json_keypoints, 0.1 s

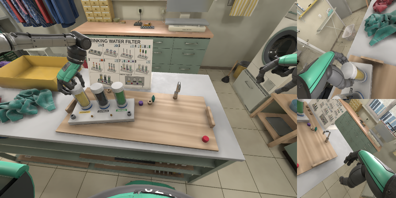R 459 -376 1131, 2 1 -100, 86 50 2, 44, tips 15 17 124, 24 76 125, 7 76 126, -10 40 66, -21 39 60. L 458 411 1029, 0 0 -100, 78 -63 0, 50, tips 15 -13 124, 24 -79 125, 6 -79 125, -9 -40 59, -21 -39 54. Base. Head 7 45. Camera 99 10 1393, 67 9 -74, 12 -99 -1
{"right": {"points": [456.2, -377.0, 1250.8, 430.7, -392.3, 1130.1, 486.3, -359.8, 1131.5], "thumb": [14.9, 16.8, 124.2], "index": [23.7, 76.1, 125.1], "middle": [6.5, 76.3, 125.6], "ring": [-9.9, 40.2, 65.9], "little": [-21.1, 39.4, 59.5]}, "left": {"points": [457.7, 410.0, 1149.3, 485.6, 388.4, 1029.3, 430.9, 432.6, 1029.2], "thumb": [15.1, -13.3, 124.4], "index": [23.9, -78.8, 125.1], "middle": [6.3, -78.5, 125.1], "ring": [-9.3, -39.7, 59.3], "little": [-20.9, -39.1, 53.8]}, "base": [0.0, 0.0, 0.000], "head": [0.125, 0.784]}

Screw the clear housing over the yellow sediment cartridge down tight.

{"right": {"points": [456.1, -377.1, 1250.8, 430.5, -392.4, 1130.1, 486.3, -359.8, 1131.5], "thumb": [15.2, 16.3, 123.8], "middle": [6.5, 76.2, 125.6], "ring": [-10.0, 40.3, 65.9], "little": [-21.6, 38.6, 59.6]}, "left": {"points": [457.7, 410.0, 1149.4, 487.9, 386.5, 1029.4, 428.6, 434.6, 1029.3], "thumb": [15.0, -9.7, 124.6], "index": [24.1, -82.0, 125.3], "middle": [6.2, -81.7, 125.5], "ring": [-9.3, -39.7, 60.5], "little": [-20.6, -39.0, 53.7]}, "base": [0.0, 0.1, 0.000]}
